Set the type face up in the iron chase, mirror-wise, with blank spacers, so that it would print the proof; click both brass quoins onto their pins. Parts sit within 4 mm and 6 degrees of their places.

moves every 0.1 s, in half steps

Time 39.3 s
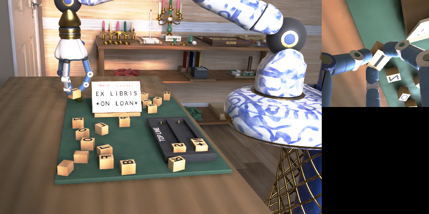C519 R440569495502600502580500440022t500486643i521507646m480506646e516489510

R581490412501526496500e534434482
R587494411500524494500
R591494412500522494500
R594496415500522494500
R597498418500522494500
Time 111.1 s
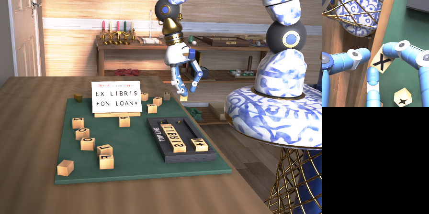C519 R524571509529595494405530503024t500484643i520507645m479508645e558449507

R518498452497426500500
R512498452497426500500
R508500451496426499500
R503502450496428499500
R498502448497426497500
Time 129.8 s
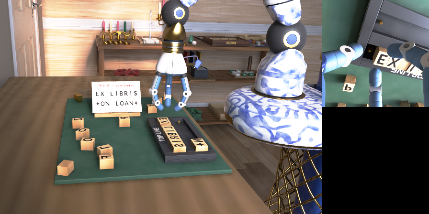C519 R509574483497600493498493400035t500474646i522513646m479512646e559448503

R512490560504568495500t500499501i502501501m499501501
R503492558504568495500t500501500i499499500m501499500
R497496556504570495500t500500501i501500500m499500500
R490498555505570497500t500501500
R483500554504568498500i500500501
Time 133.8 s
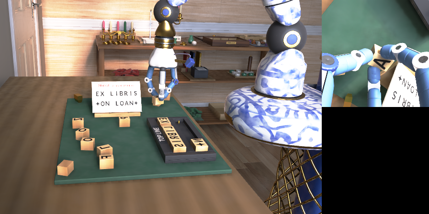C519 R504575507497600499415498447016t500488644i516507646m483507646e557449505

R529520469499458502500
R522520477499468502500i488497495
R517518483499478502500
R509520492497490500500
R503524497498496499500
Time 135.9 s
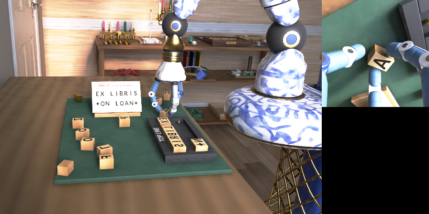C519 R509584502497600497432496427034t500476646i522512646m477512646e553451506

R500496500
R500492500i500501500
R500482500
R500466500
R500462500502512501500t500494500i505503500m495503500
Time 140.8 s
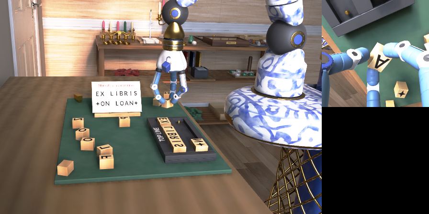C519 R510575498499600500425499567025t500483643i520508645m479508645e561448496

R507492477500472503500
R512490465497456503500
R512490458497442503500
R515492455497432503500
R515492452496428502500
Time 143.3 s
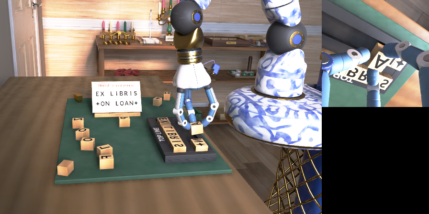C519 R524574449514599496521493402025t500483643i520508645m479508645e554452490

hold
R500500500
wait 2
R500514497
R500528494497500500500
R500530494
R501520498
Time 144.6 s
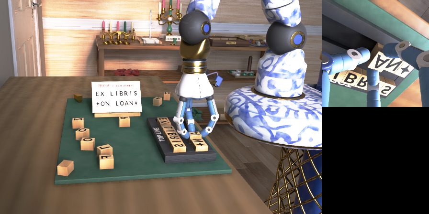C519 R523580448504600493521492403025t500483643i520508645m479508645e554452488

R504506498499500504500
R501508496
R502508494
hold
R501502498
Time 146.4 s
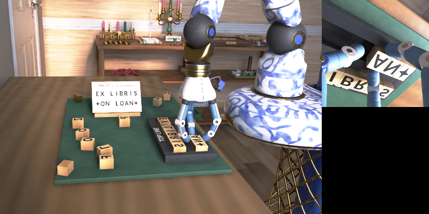C519 R524582447502600493521492403037t500473646i523512646m476511646e554453487

Rm497506501
Rm499503500
hold
R500498500
R500494500
R500486500
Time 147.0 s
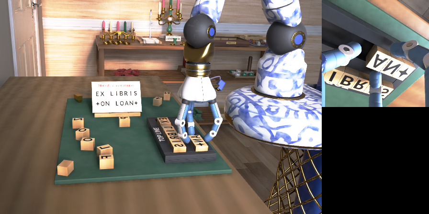C519 R524582447502600493522492403043t500471647i526515646m474515647e554452487

R500474500
R489466498500502500500t500498500i501501500m499501500
R456468496500504500500
R420478495503506500500
R390484493504510501500
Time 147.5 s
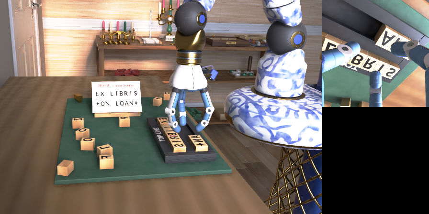C519 R516575447502600493519493402046t500469647i526516646m474516647e554452489

R377486489504512501500
R372490490504512501500
R367496489504512501500
R369500490505514504500
R372502490505514504500
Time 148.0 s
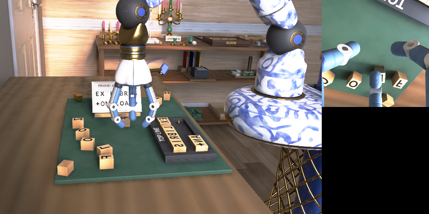C519 R482573445502600498508497400046t500469647i527516646m473516647e537465485

R384506490503512503500
R402510492503508503500
R430510495502506504500
R456508496500504503500
R479504497
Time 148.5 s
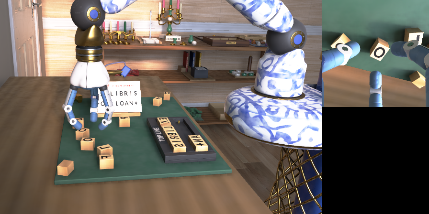C519 R460575443501600500501500400046t500469647i527516646m473516647e525480480

hold
hold
hold
hold
R501516498
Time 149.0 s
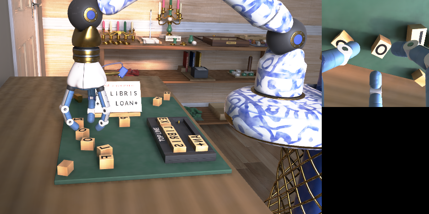C519 R459575443500600500501500400046t500469647i527516646m473516647e525481480

R501534498
R501540498
R500534500t500503500i498499500m502498500
R502522501t500509500i493496500m507495500
R500512500t500512500i490494500m510494500
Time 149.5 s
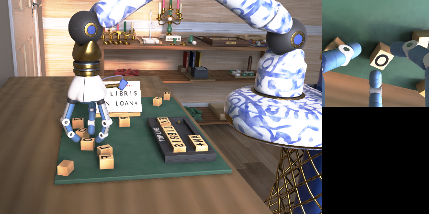C519 R459583443500600500501500400040t500473647i524515646m476514647e523484479

R500504500t500503500i498498500m502499500
Rt500503498i496497498m505497497
R502502501t500504497i491496495m509495495
Rt500507497i489495495m511494495
hold
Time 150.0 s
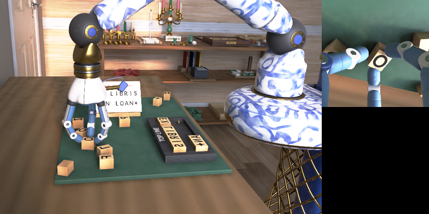C519 R460584443500600500501500400026t500482644i521510645m479508645e523485479

R500498500t500502499
R500488500
R500476500
R500460500
R500452500m510499497
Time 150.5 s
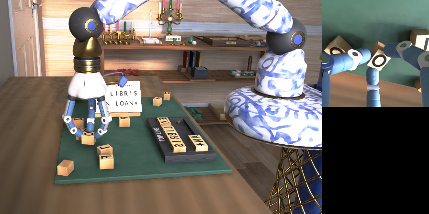C519 R460579443500600500501500400024t500484643i521509645m480507645e524483479

R500466500
R500488500
R500498500
hold
hold
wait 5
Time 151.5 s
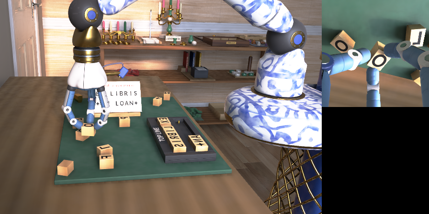C519 R460575443500600500501500400024t500484643i521509645m480507645e525481480

R520494504
R543490508501496498500
R568486513500492497500
R585486515498490493500
R599488520497490492500
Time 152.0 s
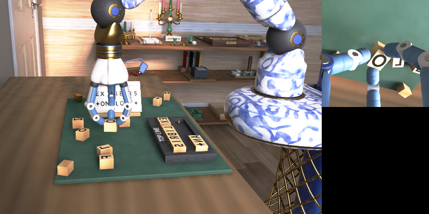C519 R475572445503600499506499400024t500484643i521509645m480507645e532471483

R609492520498488493500
R614494521498486493500
R615498523498486490500
R614502521499486489500
R611504521499488489500
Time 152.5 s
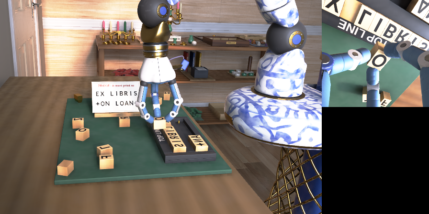C519 R504572451509600498517496402024t500484643i521509645m480507645e546457490

R602506519499488492500
R588508518498490493500
R563510512500494494500
R543508508500496494500
R520504504
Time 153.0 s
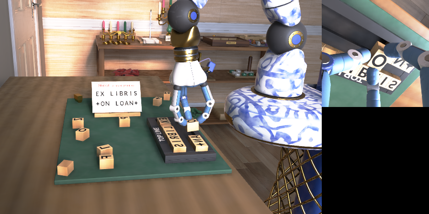C519 R522574454513599497523494403024t500484643i521509645m480507645e554451492

hold
R500500500
hold
hold
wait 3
R501514498
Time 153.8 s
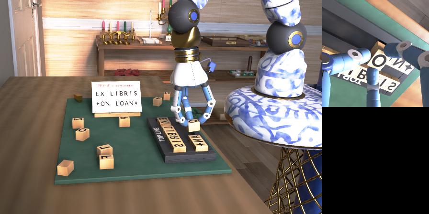C519 R522574454514599497523494403024t500484643i521509645m480507645e554451492

R501526496
R500526497
R500518500
R500510500499500507500
R498504499498500514500
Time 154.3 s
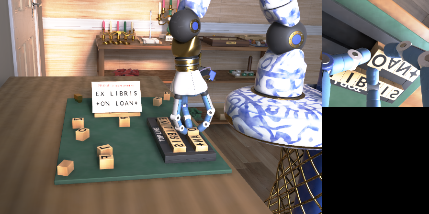C519 R522580453511599497524494403024t500484643i521509645m480507645e551453491

R503502500497500516500
R504502501497500516500
R504504501497500510500
R504506498
R503510497
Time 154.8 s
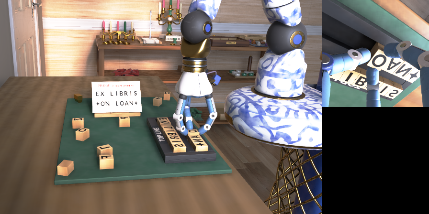C519 R523581453502600495524494403024t500484643i521509645m480507645e555451490

R502508494
R502504494
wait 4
Ri491499497
hold
hold
Rm509499497
Rt500496502i495501499m505501499
Rt500490503i501504501m498505501
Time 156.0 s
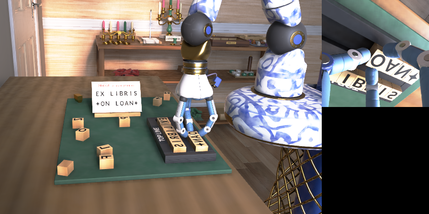C519 R523582452502600495524494403024t500483644i521508645m479506645e554452489

R500500500t500488503i505506501m495507501
Ri505507501m495507501
Rm497506501
Rt500498500i501502500m499503500
hold
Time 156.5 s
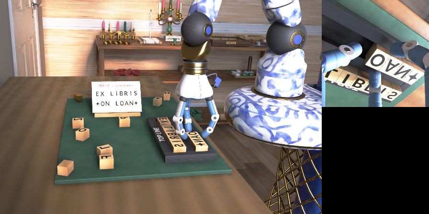C519 R523582452502600495524494403042t500471647i525515646m474515647e554452489

R500498500
R500494500
R500486500
R500474500
R496468499502506501500t500498500i502501500m499501500
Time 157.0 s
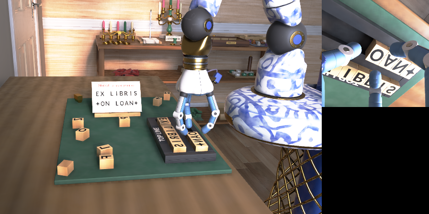C519 R523578452502600495524494403043t500471646i525515646m474515646e556451490

R479472490504526501500
R463482481507548501500
R453488475508566499500
R451490477511574499500
R451490477513578498500
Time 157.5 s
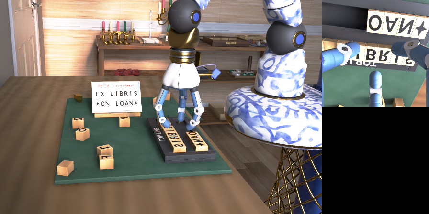C519 R513573448501600502473502404046t500469646i527516646m473515646e556452485

R453494475511578496500e480524456
R451496477510580495500e477528456
R451496477508578494500
R451496477508578494500
R453496478507578492500
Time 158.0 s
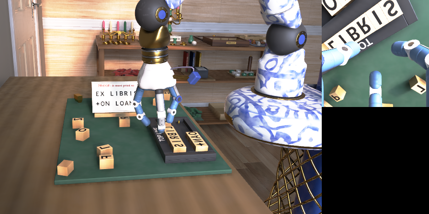C519 R500572442510599506417512445046t500469646i527516646m473515646e549460474

R454498479505578491500
R452498480503580490500
R452500480502580489500
R453500481501578490500
R453502481498578490500
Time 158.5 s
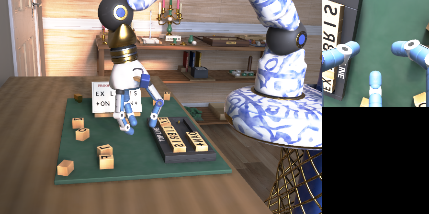C519 R488572436521598497403522513046t500469646i527516646m473515646e539470469

R452502480498578490500
R450504481496578489500
R452504480495576490500
R455504482494570492500
R462506483494558495500
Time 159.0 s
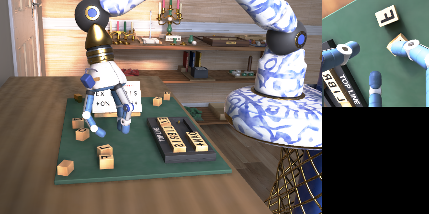C519 R476573430522595479434531569046t500469646i527516646m473515646e532478469

R469506487494542498500
R479504490496528499500
R490502497
hold
R500500500
hold
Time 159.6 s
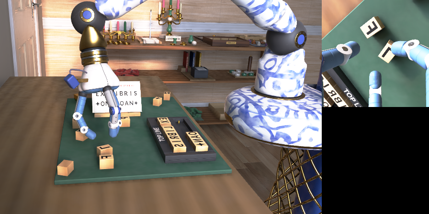C519 R472574428519594473447533578046t500469646i527516646m473515646e530480470

R500504500502500501500
R502522501503500503500
R500536503
R499538502
R500530500t500504500i497498500m503498500
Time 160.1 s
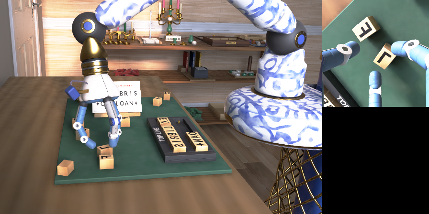C519 R472581429518595474446531578046t500469646i527516646m473515646e529482469

R500520500t500509500i493496500m508495500
R500510500t500512500i491494500m510494500
Rt500502500i496497500m504498500
Rt500501499i496498498m504498498
Rt500503497i492497496m508497495
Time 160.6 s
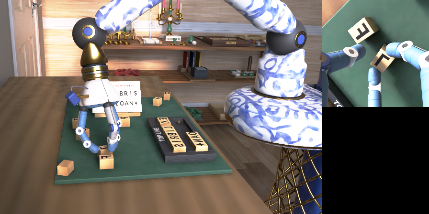C519 R472583429518595474446531578031t500478646i522511646m479511646e528484468

R500500500t500507497i490495495m510495495
Rt500505498
R500496500
R500486500i491498497
R500474500
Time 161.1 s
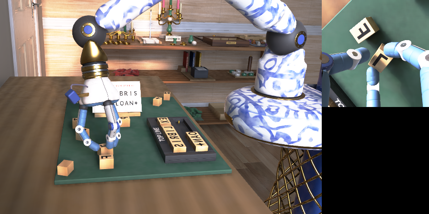C519 R472581429518595474446531578025t500484643i521508645m480508645e529483469

R502458501m509499497
R502456501
R500470500
R500490500
hold
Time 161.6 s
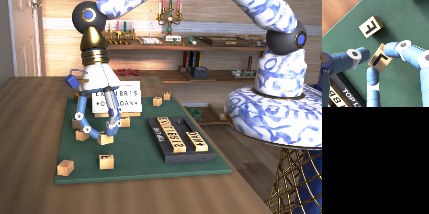C519 R472574429518595474446531578025t500484643i521508645m480508645e531480469

hold
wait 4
R510496506500486503500
R524492515500468503500
R534488522499450502500
R540490527499438502500
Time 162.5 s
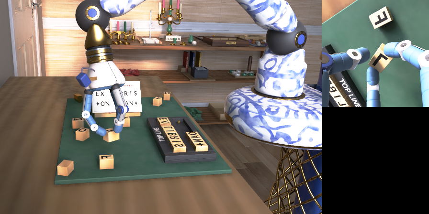C519 R476573431521595478431530566025t500484643i521508645m480508645e532477471

R546492529497428503500
R549492529497422503500
R547494528497420500500
R546496526497420500500
R546496526497418500500
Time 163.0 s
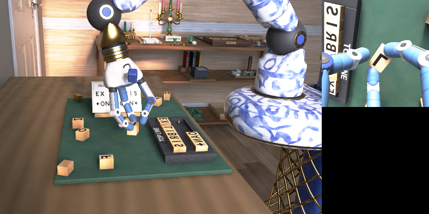C519 R489571439529595493405530506025t500484643i521508645m480508645e535472473

R546496526497418500500
R547498528497418500500
R547500528497420497500
R547500528497420497500
R547502528497418497500
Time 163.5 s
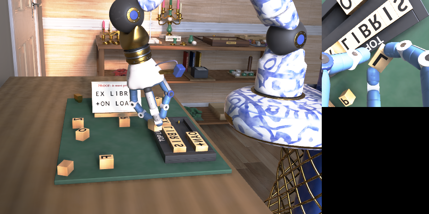C519 R501571447528595512426529439025t500484643i521508645m480508645e541465475

R547502528498420499500
R547502528500420497500
R550502527498420496500
R552504529498420496500
R549506529500428497500
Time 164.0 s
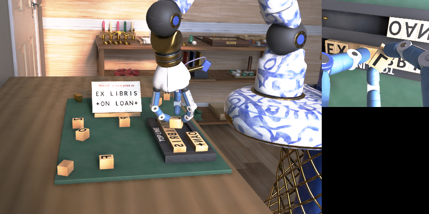C519 R513572454515595527486529405025t500484643i521508645m480508645e549458478

R543508527500438497500
R533508520500454497500
R524506515501470498500
R513502506501486498500
R504500501
